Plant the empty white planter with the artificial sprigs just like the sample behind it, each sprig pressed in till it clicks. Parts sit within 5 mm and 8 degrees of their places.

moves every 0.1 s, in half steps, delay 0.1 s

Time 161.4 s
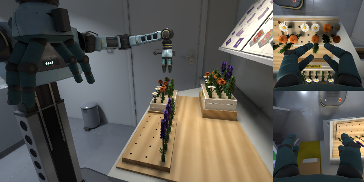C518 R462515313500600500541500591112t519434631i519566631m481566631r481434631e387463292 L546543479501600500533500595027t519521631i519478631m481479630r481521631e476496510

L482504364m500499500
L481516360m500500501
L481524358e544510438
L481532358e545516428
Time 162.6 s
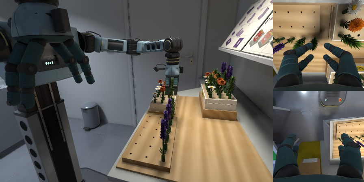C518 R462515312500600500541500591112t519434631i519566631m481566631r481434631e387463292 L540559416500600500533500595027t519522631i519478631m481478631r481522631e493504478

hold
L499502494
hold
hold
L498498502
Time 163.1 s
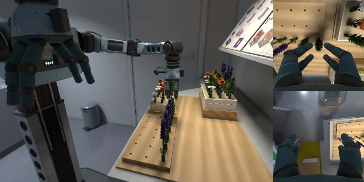C518 R461515312500600500541500591112t519434631i519566631m481566631r481434631e387463292 L539561413500600500533500595027t519522631i519478631m481478631r481522631e494506474

L498514502
L500540502
L500556502t500499500i500502500m500504499r500497500
L500552502t500495499i500508498m500509497r500492498
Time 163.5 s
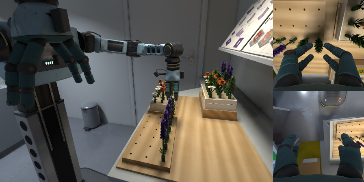C518 R461515312500600500541500591112t519434631i519566631m481566631r481434631e387463292 L539565413500600500533500595027t519521631i519478631m481478631r481522631e493507474

L498534502t500499500i500502500m500503499r500498500
Lt500496499i500506498m500506498r500494498
Lt500502501i500497501m500496501r500503501
Lm500495502r500503501
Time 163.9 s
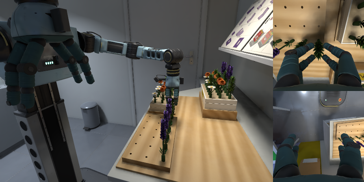C518 R461515312500600500541500591112t519434631i519566631m481566631r481434631e387463292 L539570413500600500533500595021t519519630i519482630m481483630r481518630e493509474

Lt500499500i500502500m500501500r500498500
Lt500495499i500508498m500509498r500491498
Lt500492498i500511497m500512496r500488496
hold
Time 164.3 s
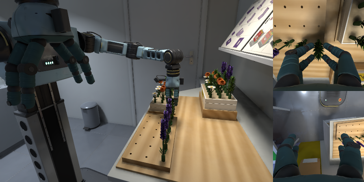C518 R462515312500600500541500591112t519434631i519566631m481566631r481434631e387463292 L540571413500600500533500595020t519519631i519482630m481483630r481517631e493509474

Lt500494498i500510497m500510497r500490496
Lr500490497
Li500509497
hold
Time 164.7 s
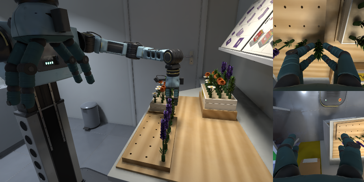C518 R461515312500600500541500591112t519434631i519566631m481566631r481434631e387463292 L539570413500600500533500595017t519517630i519484630m481484630r481516630e493509474

hold
L498472500
L498440502
L498406512
L498386524
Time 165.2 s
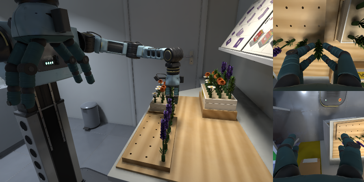C518 R462515312500600500541500591112t519434631i519566631m481566631r481434631e387463292 L540567413500600500533500595017t519517630i519484630m481485630r481515630e493508474

L498372540
L498368552e499444534
L498370568
L498376581
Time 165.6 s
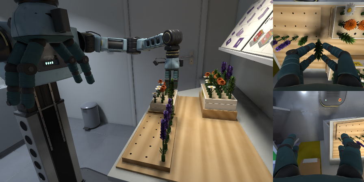C518 R461515312500600500541500591112t519434631i519566631m481566631r481434631e387463292 L540547418501600500533500595016t519517630i519484630m481485630r481515630e493501479

L498388597
L498404609
L498430621
L497456627
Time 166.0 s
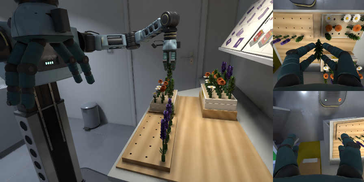C518 R461515312500600500541500591112t519434631i519566631m481566631r481434631e387463292 L540528432501600499533500595016t519517630i519484630m481485630r481515630e491494488

L497490629
L497520625
L497552611
L498576595
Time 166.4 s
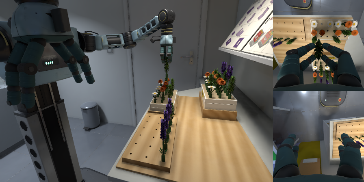C518 R461515313500600500541500591112t519434631i519566631m481566631r481434631e387463292 L540525453500600499533500595016t519517630i519484630m481485630r481515630e484493501

L497594570
L497602548
L498598526
L496584512
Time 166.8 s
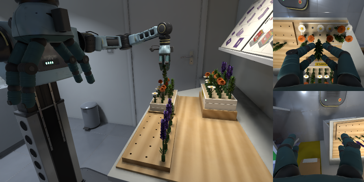C518 R462515313500600500541500591112t519434631i519566631m481566631r481434631e387463292 L540539466500600500533500595016t519517630i519484630m481485630r481515630e477496509

L497556504
hold
hold
hold
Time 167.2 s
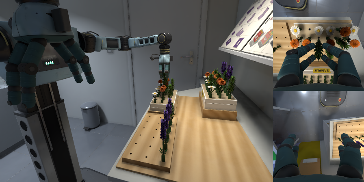C518 R462515313500600500541500591112t519434631i519566631m481566631r481434631e387463292 L540550468500600500533500595016t519517630i519484630m481485630r481515630e476498510

hold
L498518498
L500536498
L500540498
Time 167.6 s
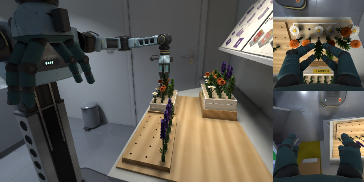C518 R461515313500600500541500591112t519434631i519566631m481566631r481434631e387463292 L540552467500600500533500595016t519517630i519484630m481485630r481515630e476498510

L498530500
L498518500
L498512500
L498510500
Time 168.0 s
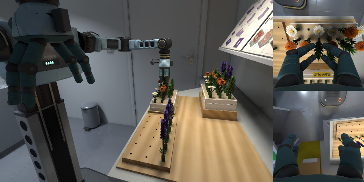C518 R462515313500600500541500591112t519434631i519566631m481566631r481434631e387463292 L540557467500600500533500595016t519517630i519484630m481485630r481515630e476499510

L498510500e505496497
L498508500
hold
hold
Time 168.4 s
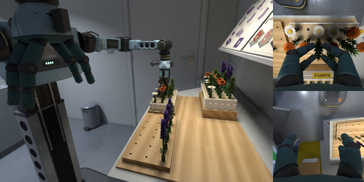C518 R462515313500600500541500591112t519434631i519566631m481566631r481434631e387463292 L540559467500600500533500595016t519517630i519484630m481485630r481515630e476499510

hold
hold
L496510499
L498524500
L498528500
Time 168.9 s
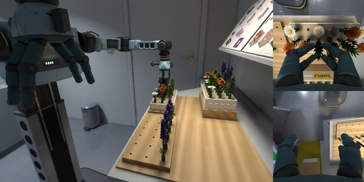C518 R462515313500600500541500591112t519434631i519566631m481566631r481434631e387463292 L540560467500600500533500595016t519517630i519484630m481485630r481515630e476499510

L498522500
L496514499
hold
L498510500
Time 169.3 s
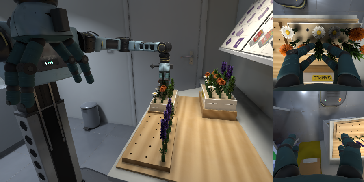C518 R461515313500600500541500591112t519434631i519566631m481566631r481434631e387463292 L540562467501600500532500595017t519517630i519484630m481485630r481516630e476500509

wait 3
L498500500
L498494500
L498492500
hold
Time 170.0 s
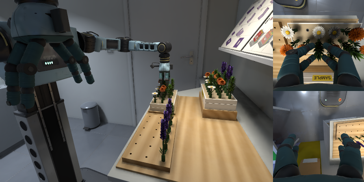C518 R461515313500600500541500591112t519434631i519566631m481566631r481434631e388463292 L540562467500600500533500595018t519518630i519484630m481485630r481516630e476500509

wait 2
L498496500t500497499i500505498m500504498r500495498
L498498500t500499500i500501500m500501500r500500499
Lt500502500i500498500m500498500r500502500
L498494500t500502500i500498500m500498500r500502500
L498468500
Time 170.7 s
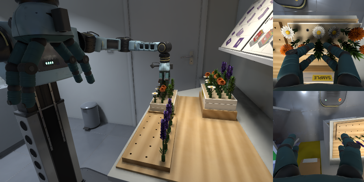C518 R461515313500600500541500591112t519434631i519566631m481566631r481434631e387463292 L540562467500600500533500595021t519519631i519482630m481483631r481518630e476500510

L498436498
L497416493
L496412487t500501500i500499500m500497500r500502500
L493428465t499501500i500498500
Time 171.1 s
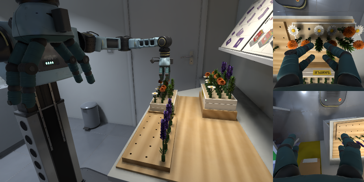C518 R462515313500600500541500591112t519434631i519566631m481566631r481434631e387463292 L540552467500600500533500595023t519520630i519481630m481482630r481519631e476498510

L493450438i500498501m500497501r500503501
L491474410t499501501m500498501
L490494389
L487512373i500499500m500499500e549510432
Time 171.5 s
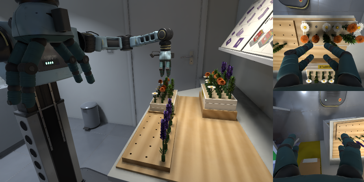C518 R462515313500600500541500591112t519434631i519566631m481566631r481434631e387463292 L539544456500600500533500595027t519521631i519479631m481479631r481522631e479497506

L486524362
L485532360
L485538360
L485542360
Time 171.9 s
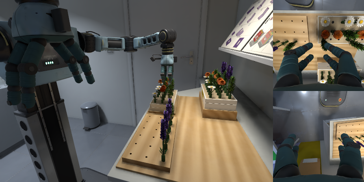C518 R462515313500600500541500591112t519434631i519566631m481566631r481434631e387463292 L538548434500600501533500595028t518522631i519478631m481478631r481522631e487500494

L486546362
L487546371
L488544381
L489538401e513512411
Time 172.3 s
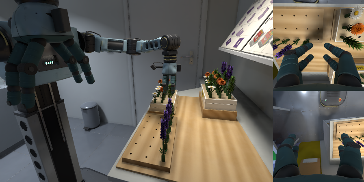C518 R462515312500600500541500591112t519434631i519566631m481566631r481434631e387463292 L536556412500600501533500595028t518522631i519478631m481478631r481522631e493504478

L491530424
L493518454
L495508479
hold
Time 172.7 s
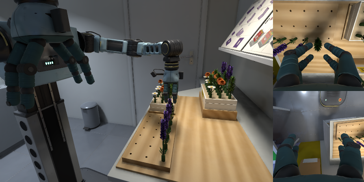C518 R461515312500600500541500591112t519434631i519566631m481566631r481434631e387463292 L535561399500600500532500595028t518522631i519478631m481478631r481522631e495506465

hold
hold
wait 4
L499500504
hold
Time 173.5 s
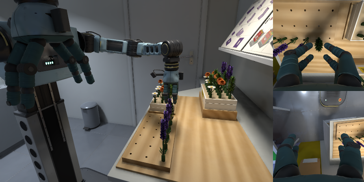C518 R461515312500600500541500591112t519434631i519566631m481566631r481434631e387463292 L535561399500600500533500595028t518522631i519478631m481478631r481522631e495506465

hold
hold
L498526502
L498552502t500498500i500501500m500501500r500498500
L498558502t500499500i500502500r500499500
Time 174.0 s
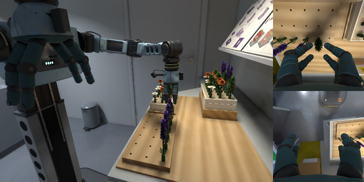C518 R461515312500600500541500591112t519434631i519566631m481566631r481434631e387463292 L535562399500600500533500595028t518522631i519478631m481478631r481522631e495506465

L500544502
L500524502i500501500
L498510502
hold
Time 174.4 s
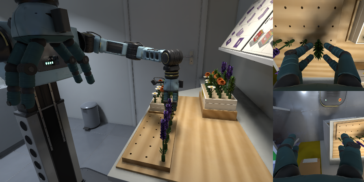C518 R462515312500600500541500591112t519434631i519566631m481566631r481434631e387463292 L535570399500600500533500595025t518521631i519479631m481479631r481521631e494510464

L498500502t500494500i500505500m500505500r500494500
hold
Lt500494500m500505500r500494500
Lt500498499i500503499m500504499r500496499
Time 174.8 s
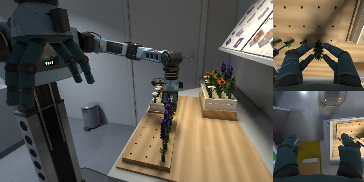C518 R461515312500600500541500591112t519434631i519566631m481566631r481434631e387463292 L535571399500600500533500595020t518518632i519481631m481481631r481518632e494510464

Lt500495498i500508497m500509497r500492497
Lt500492496i500513495m500513495r500488495
hold
Lt500493497i500511496
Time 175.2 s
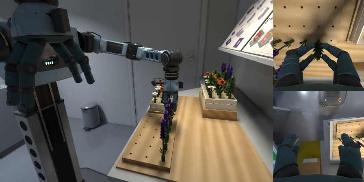C518 R461515312500600500541500591112t519434631i519566631m481566631r481434631e387463292 L535571399500600500533500595017t518516631i519482631m481482631r481517631e494510464

Lt500494498
hold
hold
hold
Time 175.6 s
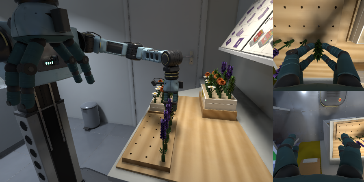C518 R461515312500600500541500591112t519434631i519566631m481566631r481434631e387463292 L535571399500600500533500595016t519515630i519483630m481483631r481516631e494510464

L498468502
L497434506
L495404521
L492390541
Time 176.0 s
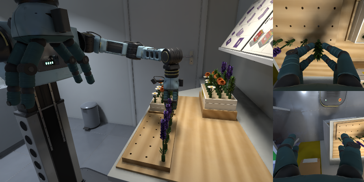C518 R462515312500600500541500591112t519434631i519566631m481566631r481434631e387463292 L535567399500600500533500595016t519515630i519483630m481483631r481516631e494508465

L488386565e502454557
L485388585e495452572
L483394601
L481402612
